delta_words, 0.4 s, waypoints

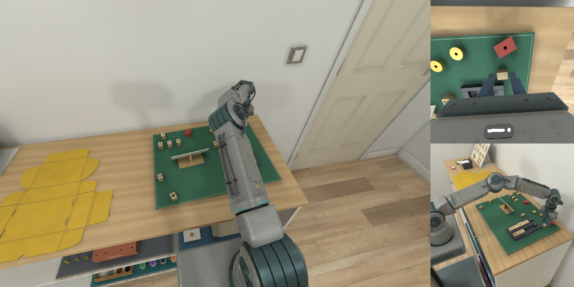R 139 667 773, 0 100 0, 96 0 29, 36. Base. Camera 718, 0 72 69, 100 0 0

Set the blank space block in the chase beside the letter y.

R down 12 away 1 tipaway 0 B500500500
